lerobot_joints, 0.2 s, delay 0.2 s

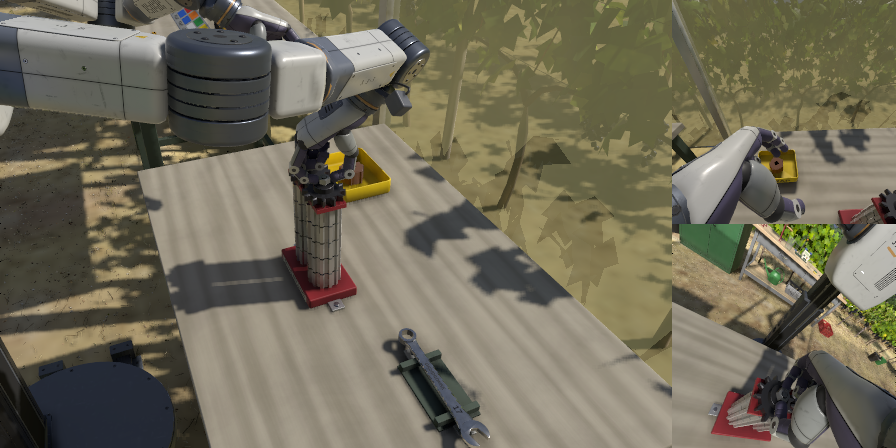R joints 85 32 -96 64 117 -106 -132, 539 -224 219, -1 0 -100, -97 26 1, 8, tips 17 28 106, 18 60 109, 6 44 74, -10 40 66, -22 39 59. L joints 53 34 -56 115 32 -75 93, 575 40 292, 15 -55 -82, -96 -26 0, 69, tips 15 -5 124, 24 -89 126, 6 -89 125, -10 -40 66, -21 -39 59. Torso joints 759. Base. Camera 274 -877 677, 32 73 -61, 92 -40 1
{"right_j1.pos": 84.5, "right_j2.pos": 31.9, "right_j3.pos": -96.1, "right_j4.pos": 63.6, "right_j5.pos": 117.3, "right_j6.pos": -105.5, "right_j7.pos": -131.9, "right_grip.pos": 9, "right_thumb_x.pos": 17.3, "right_thumb_y.pos": 28.2, "right_thumb_z.pos": 106.5, "right_index_x.pos": 18.4, "right_index_y.pos": 59.7, "right_index_z.pos": 108.6, "right_middle_x.pos": 6.5, "right_middle_y.pos": 43.7, "right_middle_z.pos": 74.2, "right_ring_x.pos": -10.2, "right_ring_y.pos": 40.1, "right_ring_z.pos": 66.0, "right_little_x.pos": -21.7, "right_little_y.pos": 38.8, "right_little_z.pos": 59.5, "left_j1.pos": 53.5, "left_j2.pos": 34.4, "left_j3.pos": -56.4, "left_j4.pos": 115.3, "left_j5.pos": 32.3, "left_j6.pos": -74.9, "left_j7.pos": 92.9, "left_grip.pos": 71, "left_thumb_x.pos": 14.9, "left_thumb_y.pos": -5.1, "left_thumb_z.pos": 124.4, "left_index_x.pos": 24.0, "left_index_y.pos": -88.5, "left_index_z.pos": 125.6, "left_middle_x.pos": 5.8, "left_middle_y.pos": -88.7, "left_middle_z.pos": 125.0, "left_ring_x.pos": -9.7, "left_ring_y.pos": -39.9, "left_ring_z.pos": 65.5, "left_little_x.pos": -21.4, "left_little_y.pos": -38.8, "left_little_z.pos": 59.3, "t1.pos": 759.4, "forward.pos": 0.0, "left.pos": 0.0, "turn_left.pos": 0.0}

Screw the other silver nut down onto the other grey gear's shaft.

{"right_j1.pos": 84.6, "right_j2.pos": 32.0, "right_j3.pos": -96.2, "right_j4.pos": 63.8, "right_j5.pos": 117.1, "right_j6.pos": -105.4, "right_j7.pos": -131.7, "right_grip.pos": 0, "right_thumb_x.pos": 18.2, "right_thumb_y.pos": 36.9, "right_thumb_z.pos": 103.3, "right_index_x.pos": 19.3, "right_index_y.pos": 52.7, "right_index_z.pos": 104.1, "right_middle_x.pos": 6.5, "right_middle_y.pos": 43.7, "right_middle_z.pos": 71.2, "right_ring_x.pos": -10.2, "right_ring_y.pos": 40.1, "right_ring_z.pos": 63.0, "right_little_x.pos": -20.7, "right_little_y.pos": 39.8, "right_little_z.pos": 56.5, "left_j1.pos": 53.5, "left_j2.pos": 34.4, "left_j3.pos": -56.4, "left_j4.pos": 115.3, "left_j5.pos": 32.3, "left_j6.pos": -74.9, "left_j7.pos": 92.9, "left_grip.pos": 71, "left_thumb_x.pos": 14.8, "left_thumb_y.pos": -5.4, "left_thumb_z.pos": 124.4, "left_index_x.pos": 24.0, "left_index_y.pos": -89.0, "left_index_z.pos": 125.5, "left_middle_x.pos": 5.7, "left_middle_y.pos": -89.2, "left_middle_z.pos": 125.0, "left_ring_x.pos": -9.8, "left_ring_y.pos": -39.9, "left_ring_z.pos": 65.7, "left_little_x.pos": -20.9, "left_little_y.pos": -38.9, "left_little_z.pos": 58.5, "t1.pos": 759.4, "forward.pos": 0.0, "left.pos": 0.0, "turn_left.pos": 0.0}
